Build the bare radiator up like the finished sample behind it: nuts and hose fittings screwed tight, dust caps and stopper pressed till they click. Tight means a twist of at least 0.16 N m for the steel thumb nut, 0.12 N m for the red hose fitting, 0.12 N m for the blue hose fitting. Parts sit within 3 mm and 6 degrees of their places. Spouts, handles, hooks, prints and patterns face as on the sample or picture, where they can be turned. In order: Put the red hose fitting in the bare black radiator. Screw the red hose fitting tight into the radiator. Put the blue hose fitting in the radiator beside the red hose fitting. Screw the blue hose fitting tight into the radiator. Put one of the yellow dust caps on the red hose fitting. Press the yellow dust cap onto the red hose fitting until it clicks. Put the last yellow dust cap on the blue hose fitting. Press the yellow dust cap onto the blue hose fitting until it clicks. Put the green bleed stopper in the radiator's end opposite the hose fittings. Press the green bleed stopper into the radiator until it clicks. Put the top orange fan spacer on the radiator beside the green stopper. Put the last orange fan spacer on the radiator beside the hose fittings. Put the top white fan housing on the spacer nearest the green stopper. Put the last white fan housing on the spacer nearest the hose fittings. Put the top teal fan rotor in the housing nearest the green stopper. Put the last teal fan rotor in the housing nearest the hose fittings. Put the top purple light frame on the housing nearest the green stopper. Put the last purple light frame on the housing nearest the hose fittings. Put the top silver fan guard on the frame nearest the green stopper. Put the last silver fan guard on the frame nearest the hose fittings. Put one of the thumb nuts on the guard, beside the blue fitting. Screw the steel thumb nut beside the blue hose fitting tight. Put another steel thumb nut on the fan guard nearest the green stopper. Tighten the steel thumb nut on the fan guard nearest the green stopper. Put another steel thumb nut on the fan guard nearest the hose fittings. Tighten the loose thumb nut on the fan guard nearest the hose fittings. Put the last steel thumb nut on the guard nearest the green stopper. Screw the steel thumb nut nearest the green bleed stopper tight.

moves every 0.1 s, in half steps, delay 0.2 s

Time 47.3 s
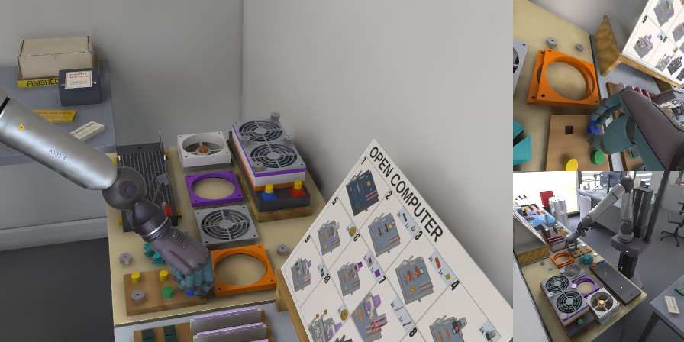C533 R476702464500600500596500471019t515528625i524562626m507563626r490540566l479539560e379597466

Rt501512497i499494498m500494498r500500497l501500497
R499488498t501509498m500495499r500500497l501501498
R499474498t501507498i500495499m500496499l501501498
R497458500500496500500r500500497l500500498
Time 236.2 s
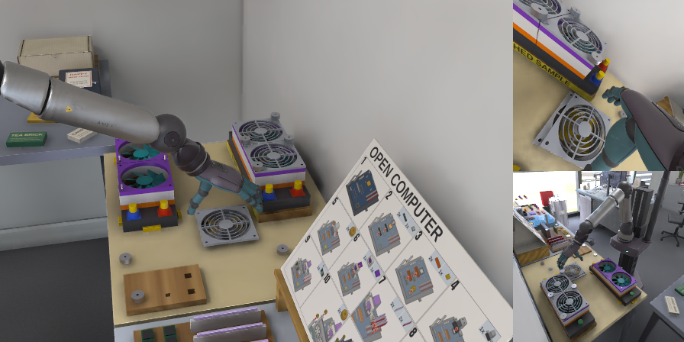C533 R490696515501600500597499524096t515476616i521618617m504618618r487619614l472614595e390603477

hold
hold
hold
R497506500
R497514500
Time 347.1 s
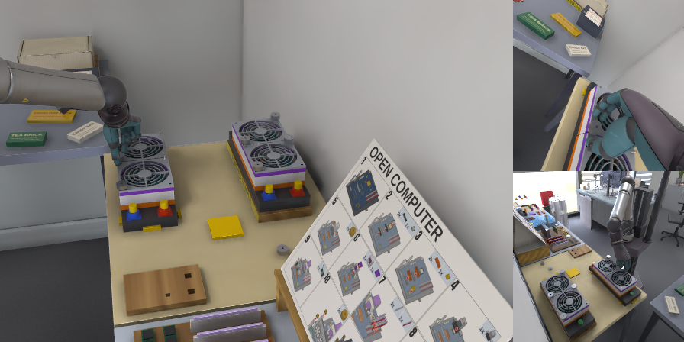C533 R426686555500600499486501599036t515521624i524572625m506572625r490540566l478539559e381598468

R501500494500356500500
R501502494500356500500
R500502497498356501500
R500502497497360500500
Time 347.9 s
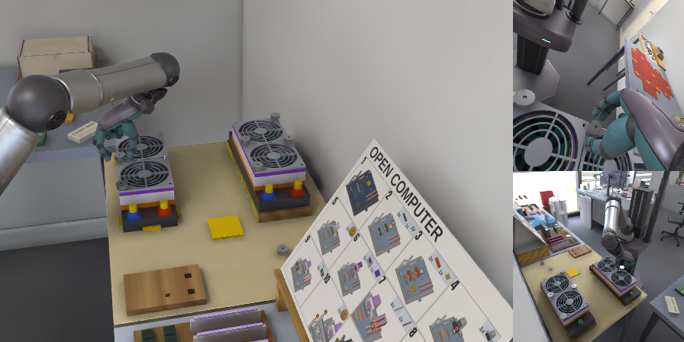C533 R426686555500600501401500486036t515521624i524572625m506572625r490540566l478539559e411619486

hold
hold
hold
hold
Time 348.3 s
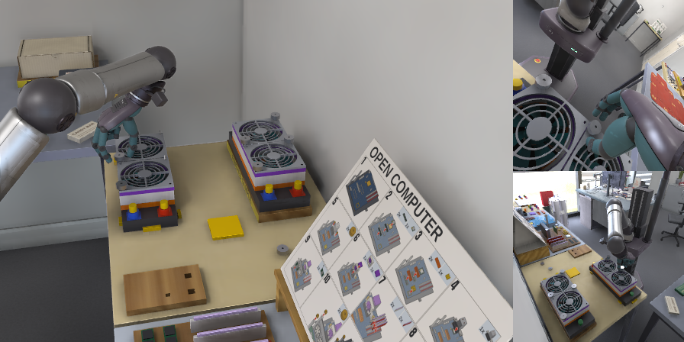C533 R426686555499600500408500461036t515521624i524572625m506572625r490540566l478539559e412623491

hold
hold
R500500497
hold
hold
R498500497
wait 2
Rt500507500i500492500m500494500
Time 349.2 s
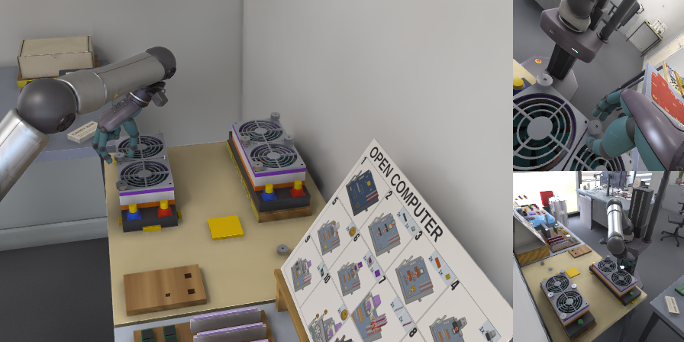C533 R426686555500600500408500461036t515521624i524572625m506572625r490540566l478539559e412623492

Rt500512500i500488500m500489500
Rt500513500i500487500m500489500
Rt500511500i500494500m500490500
Rt500499499i500499499m500495500
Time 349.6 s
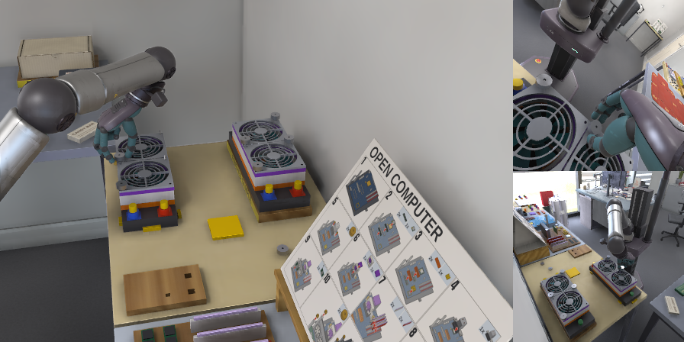C533 R426686555500600500408500461026t515526625i524566626m506567625r490540566l478539559e412623491

Rt501510497i499495498m500497498
Rt502522492i498489496m500493495r500500497l501501498
Rt504533487i497485495m500489494
R499500498500506500500t504533487i497485495m499487494r500500497l501501497
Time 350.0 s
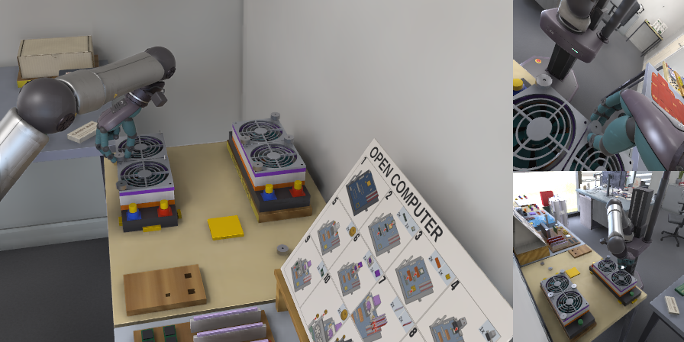C533 R426686555500600500408500461018t515528625i524561625m506561625r490540566l478539559e412623491

R499498498502526499500t503532487i497485494r500500497
R499498498502552499500l500500498
R499498498502584499500i498484494r500500497l500500498
R499498498500610500500l500500498
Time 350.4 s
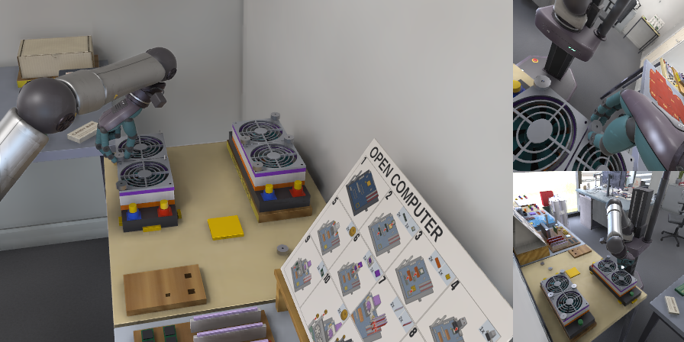C533 R426686555500600500405500468015t515530624i523560625m505561625r490540562l479540556e412622491

R499498498500626500500t502523492i499489496m501491496r500501497l500501498e452434426
R499498498502632499500t502522492l500501498
R499498498502634499500t503523492r500501497l500501498
R499498498503634500500t504525491i497489496m499489495r500501498l500501498
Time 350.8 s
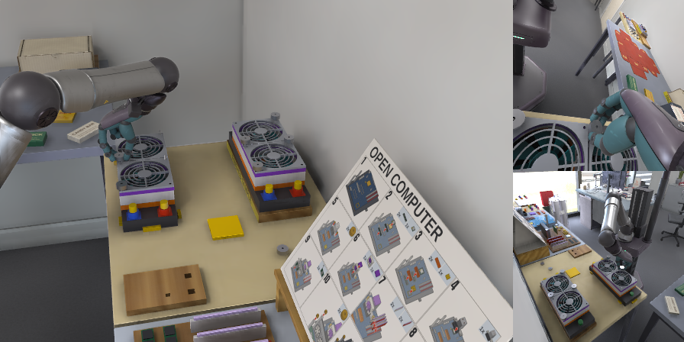C533 R426686555501600499404501527015t514530624i525560625m506562625r490541559l478540553e409615481

R500498497503634500500t505528489i497488496m499488495
R500498497502634499500t506531487i497487495m499486494r500501499
R500498497502634499500t506532487i497486495r500501499
R500498497502630499500
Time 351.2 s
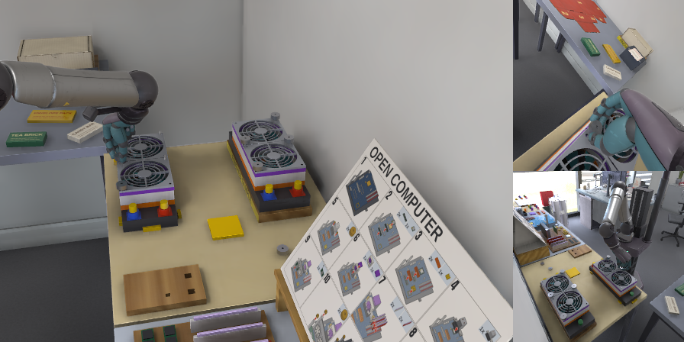C533 R426686555500600499449501586015t513530624i524559625m506562625r490542557l478542551e394603471

R500498497502616499500t506531487
R500498497502600499500
R500498497500588497500
R500498497499580498500
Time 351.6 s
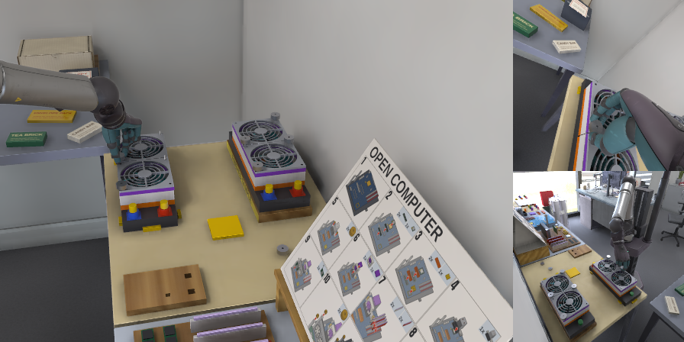C533 R426686555499600499518501598015t513531624i524560625m507562625r490543556l478542551e376597467

R499498498499578498500
R499498498500576500500t506530488i497485494m499484493e461498518
R499498498500578500500
R499498498499584498500
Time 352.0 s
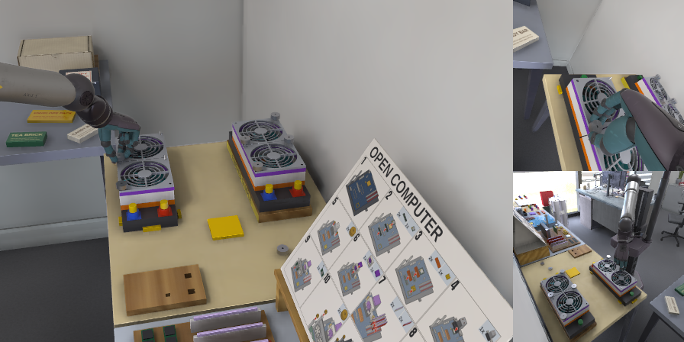C533 R426686555499600499560501580015t514531624i524560625m507563625r490543556l478542551e367595467

R500498497499590498500
R500498497498598497500
R500498497499612498500
R500498497499624498500t508530488m498483492
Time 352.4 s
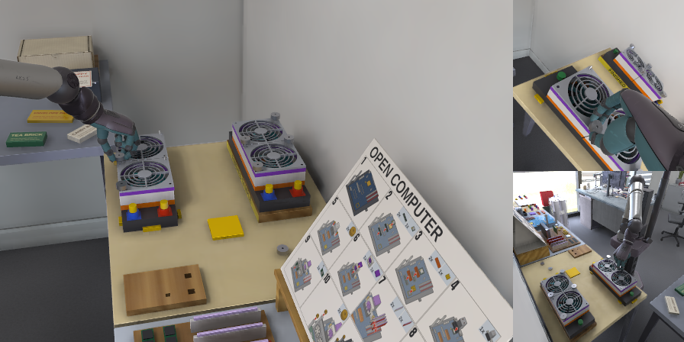C533 R426686555498600500589502545015t513531624i524560625m507563625r490543556l478542551e363595471

R500498497499632498500
R499498496499626498500
R499498496499610498500
R499498496499582498500
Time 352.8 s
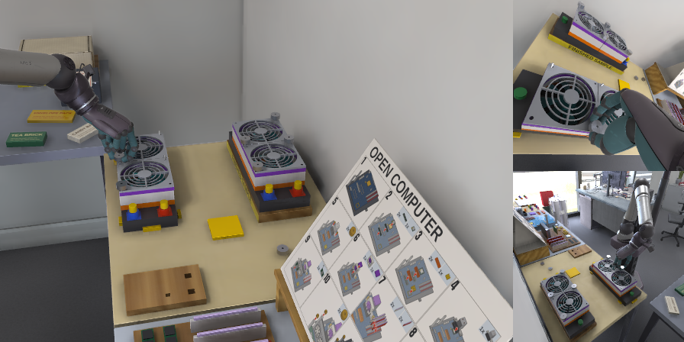C533 R426686555499600500598501478015t513531624i524559625m506562625r490543556l478542551e363598483

R498498497499548498500
hold
Rt511530487
hold
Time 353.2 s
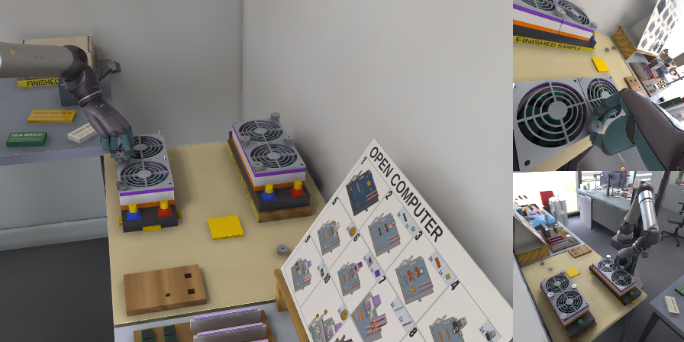C533 R426686555500600500579500439014t512532624i525559625m506562625r490543556l478542551e364603496

hold
R499498496501542502500
R499498496501578502500
R500498497500578500500
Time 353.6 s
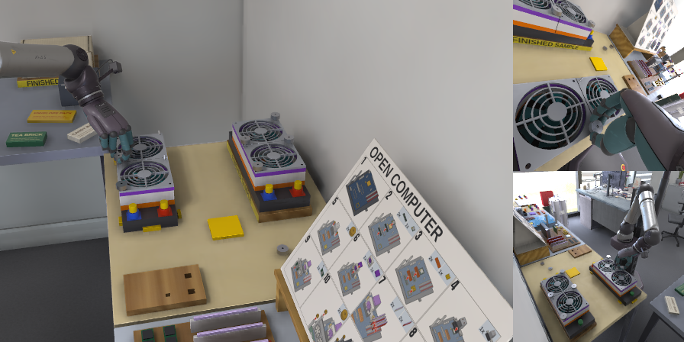C533 R426686555500600500578500437014t512532624i525559625m506562625r490543556l478542551e364603497

hold
R498498497500520500500t512530487
hold
hold
